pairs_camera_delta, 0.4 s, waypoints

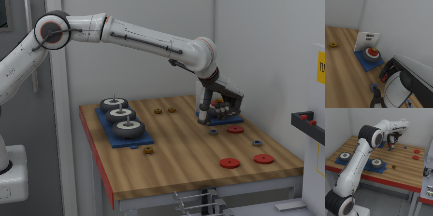R 167 48 1684, -7 92 38, 71 -22 67, 22, tips 24 36 154, 24 97 157, 9 62 105, -14 57 94, -31 55 84. Base. Camera 590, -2 -95 -30

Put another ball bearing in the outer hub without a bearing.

position x=-1 y=+32 z=+9 thumb thumb_x=+0 thumb_y=+0 thumb_z=+0 middle middle_x=+0 middle_y=+0 middle_z=+0 ring ring_x=+0 ring_y=+0 ring_z=+0 little little_x=+0 little_y=+0 little_z=+0
